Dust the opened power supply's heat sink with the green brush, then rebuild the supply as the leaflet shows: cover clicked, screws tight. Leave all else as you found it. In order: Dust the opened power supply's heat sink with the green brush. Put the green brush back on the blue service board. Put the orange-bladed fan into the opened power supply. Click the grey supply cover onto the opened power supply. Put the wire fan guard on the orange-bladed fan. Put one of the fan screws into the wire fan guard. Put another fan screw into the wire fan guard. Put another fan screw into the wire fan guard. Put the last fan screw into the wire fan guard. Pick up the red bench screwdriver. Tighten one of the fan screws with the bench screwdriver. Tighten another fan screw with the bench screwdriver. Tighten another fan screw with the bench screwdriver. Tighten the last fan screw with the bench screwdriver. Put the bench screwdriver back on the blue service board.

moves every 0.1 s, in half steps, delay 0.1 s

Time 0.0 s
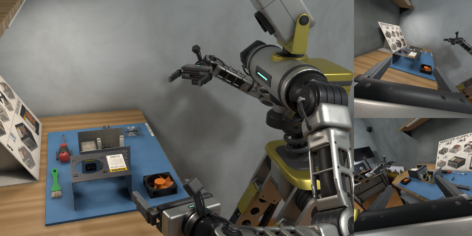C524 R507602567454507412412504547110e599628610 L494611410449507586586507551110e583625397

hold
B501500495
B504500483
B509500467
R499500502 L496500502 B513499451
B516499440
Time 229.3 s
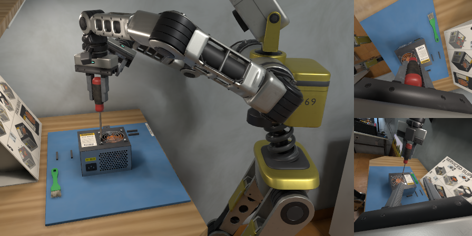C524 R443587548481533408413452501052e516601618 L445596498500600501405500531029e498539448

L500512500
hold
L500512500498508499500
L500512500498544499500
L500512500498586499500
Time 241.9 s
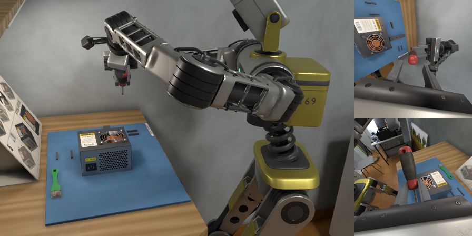C524 R457593529517550415402502482025e506597608 L461574508487564575514426566052e509552410

B500500549
R499500497 L500500496 B500500559
B500500567
B500500572
R501498498 B500500574
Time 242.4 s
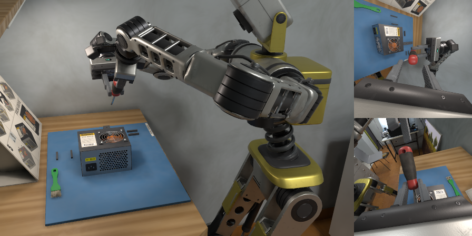C524 R456593503534550421408502462025e489596593 L464574484472564571500426567052e529552399

B500500572
B500500567
B500500558
B500500548
B500500535
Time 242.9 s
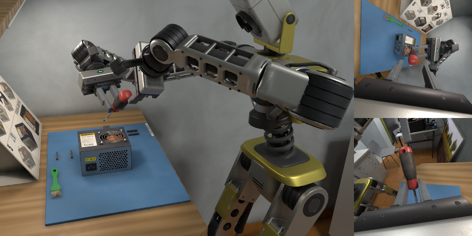C524 R462593474552550431420502440025e471596568 L474574457455564562484426565052e559552391

R499500502 L499500502 B500500520
R498500503 L498500503
hold
hold
hold
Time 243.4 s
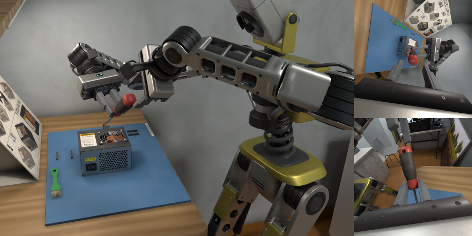C524 R464593469556550434423502436025e467596561 L477574453452564560481426564052e567552390

hold
hold
R478512522505504503500
R456526543512508507500
R437536563517512510500
R429540569521514512500
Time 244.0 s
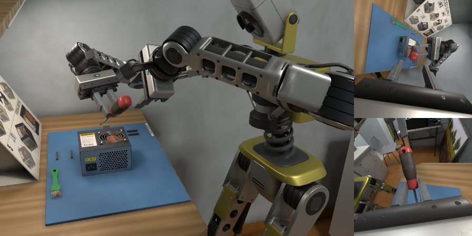C524 R459596473553554434421503439025e467596564 L477574452452564560481426564052e567552390

R423542575522514513500
R423542575522514513500
R423542575522516513500
R423542575522516513500
R424544578522514513500
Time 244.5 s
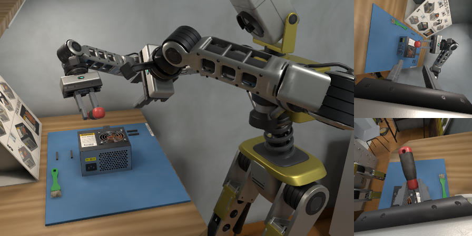C524 R439607492537572441413504451025e468592572 L477574452452564560481426564052e567552390

R423544575522514513500
R426546574522514513500
R428554571522514513500
R435568566520514510500e498494499
R444578555517512507500
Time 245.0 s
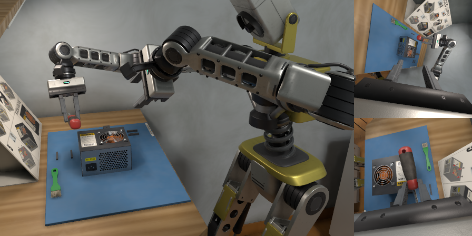C524 R418620512520586453407502463025e468589574 L477574452452564560481426564052e567552390

R456580543515510506500
R469578533511506504500
R482562519507504504500
R490544508
R496522502
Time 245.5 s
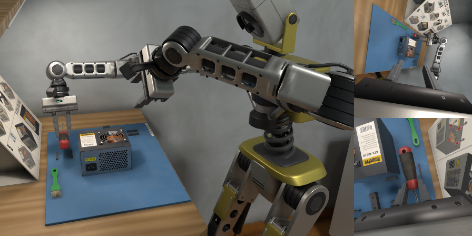C524 R408638523513592462405501470025e468592571 L477574452452564560481426564052e567552390

hold
hold
hold
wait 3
R499514502
R499526502
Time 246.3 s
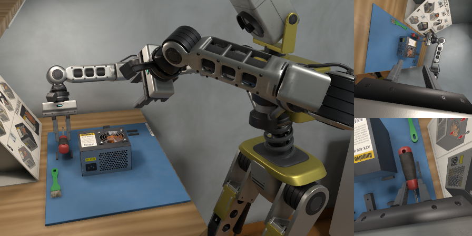C524 R407643524512592463404501471025e468593571 L477574452452564560481426564052e567552390

R500530500
R498522499
R499512502
hold
hold
